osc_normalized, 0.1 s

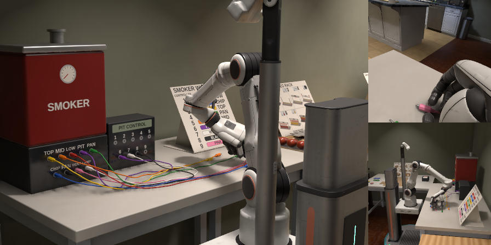R 422 -336 20, 8 -45 -89, -96 -29 6, 5, tips 24 47 155, 25 86 156, 9 61 105, -14 57 94, -30 55 85. Base. Camera -844 1197 522, 71 -68 -18, -69 -72 0

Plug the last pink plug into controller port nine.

[-0.004, -0.002, -0.004, 0.000, 0.001, 0.014, 0.92, 0.000, 0.000, 0.000, 0.000, 0.000, 0.000, 0.000, 0.000, 0.000, 0.000, 0.000, 0.000, 0.000, 0.000, 0.000, 0.000, 0.000, 0.000]
